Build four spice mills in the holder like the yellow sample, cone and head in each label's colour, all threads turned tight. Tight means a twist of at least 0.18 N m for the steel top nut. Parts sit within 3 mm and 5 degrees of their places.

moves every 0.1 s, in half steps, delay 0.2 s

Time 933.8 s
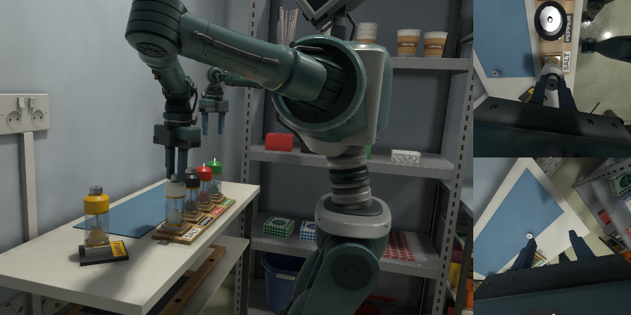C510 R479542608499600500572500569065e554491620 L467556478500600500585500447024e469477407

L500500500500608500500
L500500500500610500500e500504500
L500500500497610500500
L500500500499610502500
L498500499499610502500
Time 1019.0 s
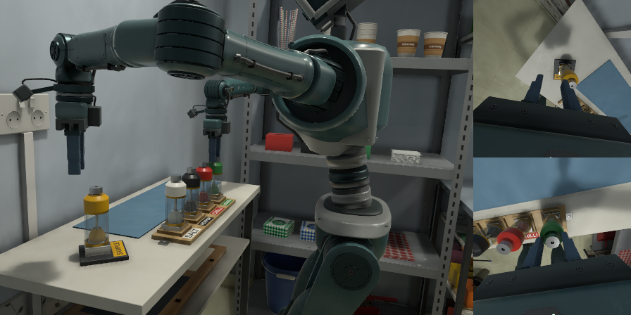C510 R485556546500600500518500598036e527493608 L427542427500600500476500597036e485485379

R500500500500500500464
hold
hold
hold
hold
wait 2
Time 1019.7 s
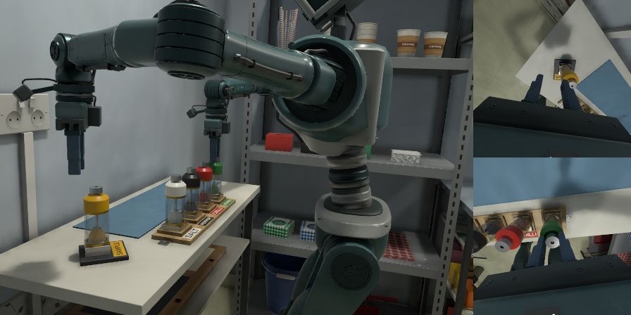C510 R485555546500600500516500599024e527493608 L427542427500600500476500597036e485485379

hold
R500500500500504500500
R500500500500526500500
R500500500500552500500
R500500500500580500500
R500500500500600500500e502498501
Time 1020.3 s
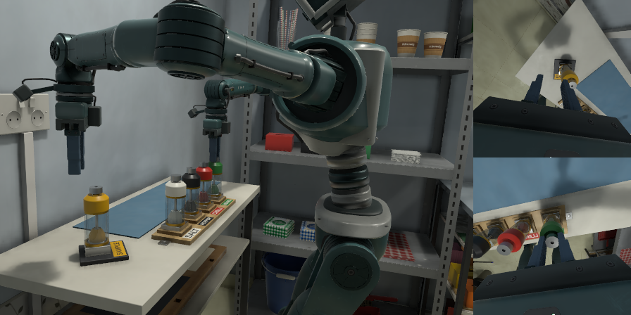C510 R485555546500600500530500595023e527493608 L427542427500600500476500597036e485485379

R500500500501608498500
R500500500501608498500
R500502500501610498500e500498500
R500502500501610498500
R500502500501608498500
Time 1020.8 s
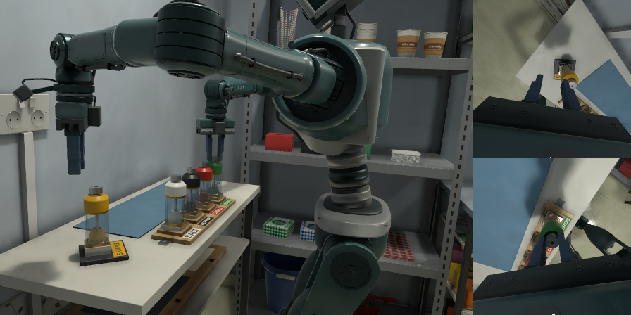C510 R485555546500600500595500530023e527493608 L427542427500600500476500597036e485485379

R500502500501610498500
R501502498501610498500
R501502498501610498500e498498499
R501502498501610498500
R500502500501610498500
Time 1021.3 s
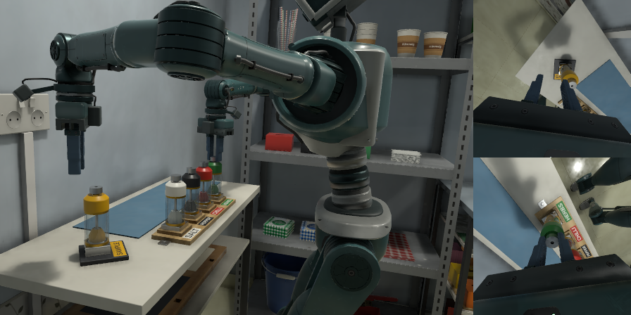C510 R485555546500600500574500433023e527494608 L427542427500600500476500597036e485486379

R500502500501608498500
R500502500500610500500e502498501
R500502500500610500500
R500502500500610500500
R500502500501608498500
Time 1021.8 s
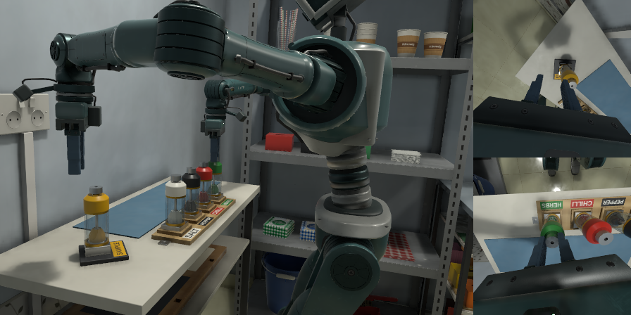C510 R485556546500600500479500402023e527493608 L427542427500600500476500597036e485486379

R500502500498610499500e502500501
R500502500500610500500
R500502500500606500500
R500502500500590500500
R499502502501570498500e500496497
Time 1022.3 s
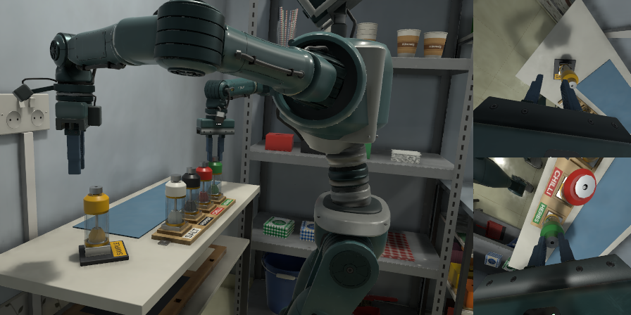C510 R485556545500600500405500467023e527493608 L427542427500600500476500597036e485484379

R499502502501540498500
hold
hold
hold
R500500500500502500511
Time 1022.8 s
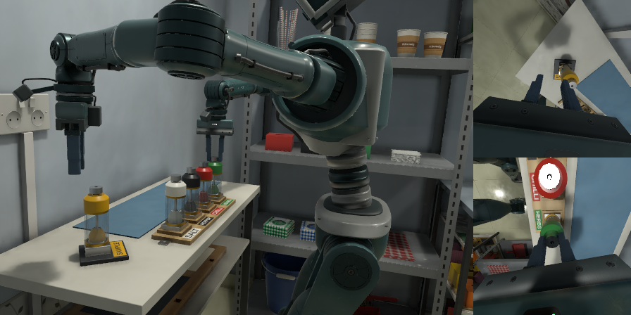C510 R485556546500600500400500508025e527493608 L427542427500600500476500597036e485485379

hold
hold
hold
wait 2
R501484506
R503464515
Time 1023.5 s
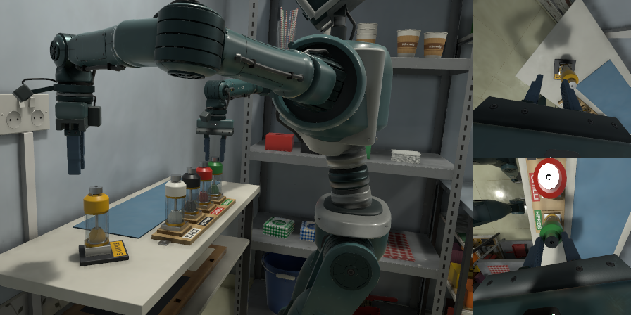C510 R485556546500600500400500509036e527493608 L427542427500600500476500597036e485485379

R508444532
R513434546
R516430554
R515432558500500500540
R516436561500500500540
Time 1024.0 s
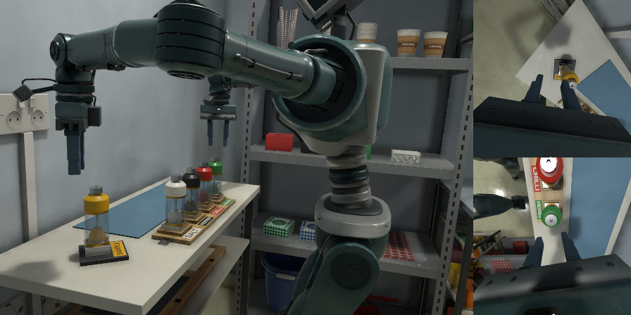C510 R487543554500600500400500509036e534489612 L427542427500600500476500597036e485485379

R517444559500500500538
R514464547
R509486530
R503498515
R501500506
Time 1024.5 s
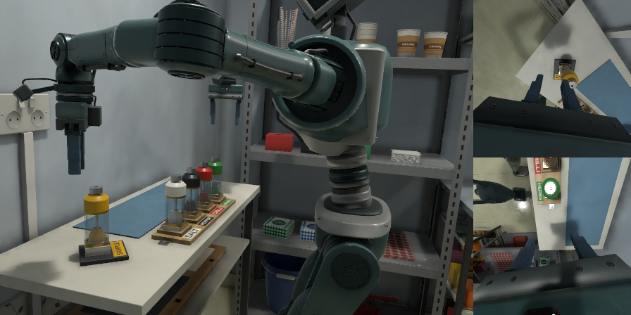C510 R491528568500600500400500509073e548485617 L427542427500600500476500597036e485485379

R500500500
hold
hold
hold
hold
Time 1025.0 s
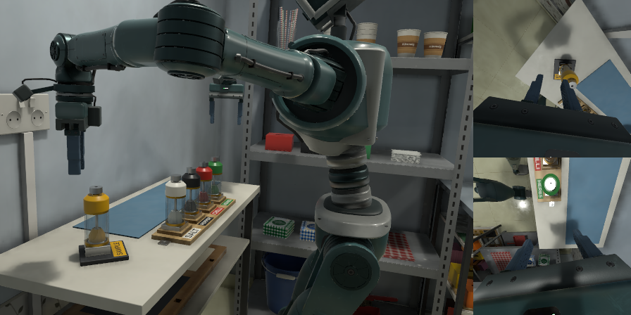C510 R492528570500600500400500509080e549485618 L427542427500600500476500597036e485485379

hold
hold
hold
hold
hold
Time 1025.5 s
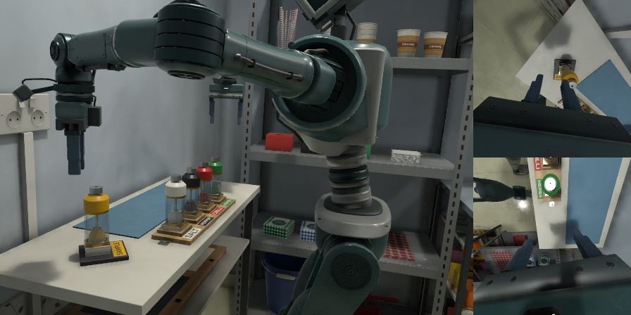C510 R492528570500600500400500509080e549485618 L427542427500600500476500597036e485485379

done
